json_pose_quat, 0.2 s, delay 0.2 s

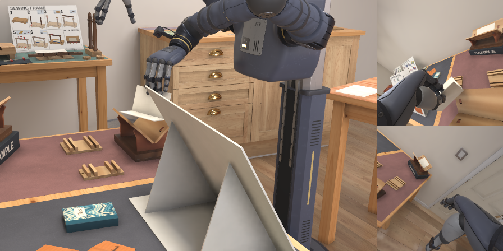R 481 -291 334, 0 0 -100, 100 0 0, 96, tips 15 -12 123, 21 106 124, 4 106 125, -13 107 122, -28 104 102. L 536 141 191, 28 11 -95, -83 -47 -30, 0, tips 15 -39 124, 21 -53 125, 4 -50 125, -12 -48 122, -28 -49 109. Base. Camera 1068 1366 510, -44 -84 -30, -89 46 2
{"right": {"position": [0.481, -0.291, 0.334], "rotation": [0.000, 0.707, 0.708, 0.000], "gripper": 0.096, "thumb": [0.015, -0.012, 0.123], "index": [0.021, 0.106, 0.124], "middle": [0.004, 0.106, 0.125], "ring": [-0.013, 0.107, 0.122], "little": [-0.028, 0.104, 0.102]}, "left": {"position": [0.536, 0.141, 0.191], "rotation": [0.119, -0.852, 0.500, -0.097], "gripper": 0.000, "thumb": [0.015, -0.039, 0.124], "index": [0.021, -0.053, 0.125], "middle": [0.004, -0.050, 0.125], "ring": [-0.012, -0.048, 0.122], "little": [-0.028, -0.049, 0.109]}, "base": [0.000, 0.000, 0.000]}

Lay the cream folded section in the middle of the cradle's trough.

{"left": {"position": [0.517, 0.111, 0.185], "rotation": [0.147, -0.761, 0.620, -0.123], "thumb": [0.016, -0.049, 0.121], "index": [0.020, -0.046, 0.122], "middle": [0.005, -0.046, 0.123], "ring": [-0.012, -0.047, 0.121]}}
